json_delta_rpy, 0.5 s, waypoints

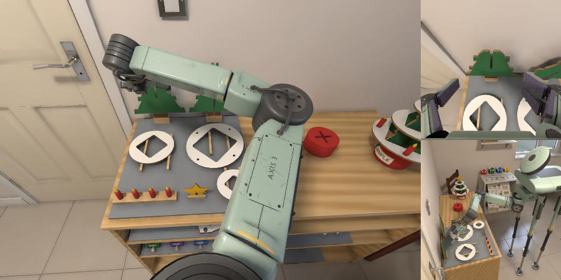R 853 174 224, 68 3 -74, 4 -100 0, 116. Base. Head -3 46. Camera 237 -4 594, 70 -3 -72, -5 -100 0

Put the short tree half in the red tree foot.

{"arm": {"position": {"x": 68.5, "y": 2.8, "z": -45.0}, "rotation": {"roll": 0.0, "pitch": -0.4, "yaw": -1.6}}}
